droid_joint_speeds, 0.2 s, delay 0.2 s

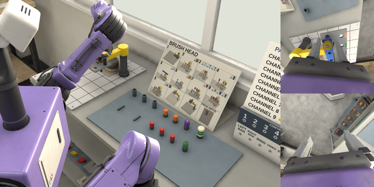R joints 150 52 57 121 -17 -109 93, 380 -189 334, 0 0 -100, 0 100 0, 94. L joints 132 19 -90 95 76 -87 30, 186 686 257, 0 1 -100, -92 -38 0, 38. Torso joints 748. Base. Camera 398 -591 1001, -3 79 -61, 100 3 0

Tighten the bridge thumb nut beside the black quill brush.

[0.01, 0.00, 0.00, 0.00, 0.01, -0.01, 0.00, 0.00, -0.03, -0.01, -0.02, 0.02, 0.07, -0.02, 0.77, 0.59, -0.003, 0.000, 0.000, 0.00]
